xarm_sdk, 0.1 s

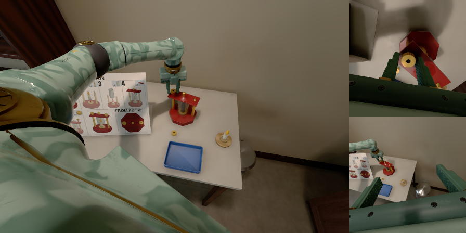R 374 -202 1448, 62 60 -50, 74 -67 11, 110. L 526 376 964, -1 0 -100, 71 -70 -1, 33. Base. Head 37 53. Camera 91 44 1488, 48 36 -80, 60 -80 0
right.set_servo_cartesian([374.4, -202.1, 1447.8, 167.1, -59.1, 59.1])
right.set_gripper_position(850)
left.set_servo_cartesian([525.8, 376.3, 964.3, -179.6, 0.2, 45.6])
left.set_gripper_position(258)
base.move(0.0, 0.0, 0.0)
head.move(36.5, 53.2)

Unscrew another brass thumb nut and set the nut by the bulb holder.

right.set_servo_cartesian([374.5, -202.2, 1447.7, 167.1, -59.1, 59.1])
left.set_servo_cartesian([526.4, 376.5, 963.8, -179.7, 0.3, 45.8])
left.set_gripper_position(3)
